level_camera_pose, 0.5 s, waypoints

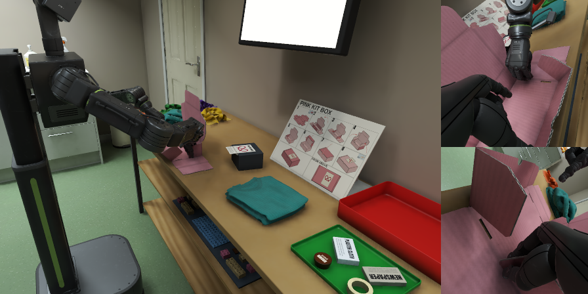R -137 603 1301, 23 96 17, -59 0 81, 0, tips 13 31 104, 18 40 105, 3 40 104, -11 39 101, -22 39 91. L -297 515 1381, 6 99 -15, -98 9 19, 61, tips 14 10 103, 13 -89 104, 5 -37 63, -8 -33 57, -18 -33 50. Base. Camera 1379, 0 40 92, 100 0 0
R466651575523596517441500581000t500500500i500500500m500500500r500500500l500500500 L426629595506599485402509519061t500500500i500500500m500500500r500500500l500500500 B500500500

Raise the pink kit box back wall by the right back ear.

R466653575523596516442500581000t507542471i496475484m501490494r502495498l500499500 L425635594510599486401511512034t498481489i500519488m500501500r500500499l500501499 B500501500
